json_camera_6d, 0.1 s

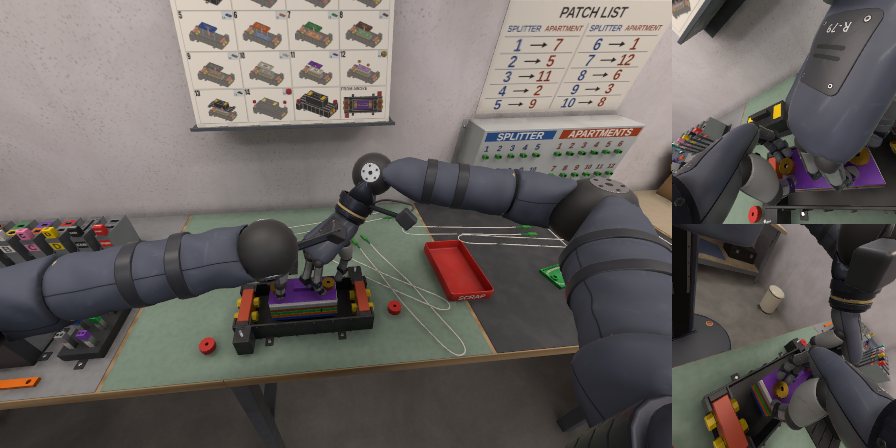R -13 112 535, -1 78 62, -81 36 -46, 29, tips 15 25 124, 24 69 126, 7 69 125, -9 41 63, -21 39 57. L -114 119 527, 0 78 63, 44 56 -70, 25, tips 14 -27 124, 24 -66 124, 6 -67 125, -10 -42 58, -22 -41 52. Base. Head -20 39. Camera 519, 0 -78 -62
{"right": {"position": [-0.013, 0.112, 0.535], "rotation": [0.586, 0.509, -0.631, -0.811, 0.362, -0.461], "gripper": 0.029, "thumb": [0.015, 0.025, 0.124], "index": [0.024, 0.069, 0.126], "middle": [0.007, 0.069, 0.125], "ring": [-0.009, 0.041, 0.063], "little": [-0.021, 0.039, 0.057]}, "left": {"position": [-0.114, 0.119, 0.527], "rotation": [0.899, -0.274, 0.341, 0.437, 0.564, -0.700], "gripper": 0.025, "thumb": [0.014, -0.027, 0.124], "index": [0.024, -0.066, 0.124], "middle": [0.006, -0.067, 0.125], "ring": [-0.010, -0.042, 0.058], "little": [-0.022, -0.041, 0.052]}, "base": [0.000, 0.000, 0.000], "head": [-0.357, 0.675]}

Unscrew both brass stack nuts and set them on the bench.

{"right": {"position": [-0.013, 0.112, 0.535], "rotation": [0.535, 0.530, -0.658, -0.845, 0.330, -0.421], "gripper": 0.030, "thumb": [0.015, 0.025, 0.125], "index": [0.023, 0.069, 0.126], "middle": [0.007, 0.072, 0.125], "ring": [-0.010, 0.041, 0.064], "little": [-0.021, 0.039, 0.059]}, "left": {"position": [-0.114, 0.119, 0.527], "rotation": [0.924, -0.239, 0.298, 0.381, 0.580, -0.720], "gripper": 0.028, "thumb": [0.015, -0.025, 0.125], "index": [0.024, -0.068, 0.125], "middle": [0.006, -0.068, 0.126], "ring": [-0.010, -0.039, 0.062], "little": [-0.022, -0.040, 0.055]}, "base": [0.000, 0.000, 0.000], "head": [-0.356, 0.675]}
